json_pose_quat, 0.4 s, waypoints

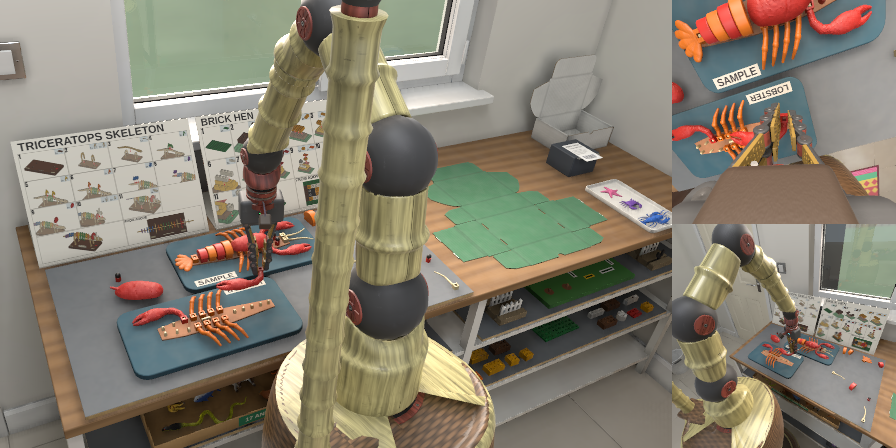R 480 -118 113, 0 -1 -100, -50 -86 1, 12. Base. Camera -407 604 1000, 56 -61 -56, -69 -72 9
{"arm": {"position": [0.480, -0.118, 0.113], "rotation": [0.005, 0.965, -0.261, 0.002], "gripper": 0.012}, "base": [0.000, 0.000, 0.000]}

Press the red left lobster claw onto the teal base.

{"arm": {"position": [0.473, 0.029, 0.112], "rotation": [-0.001, 0.988, -0.154, -0.001], "gripper": 0.000}}
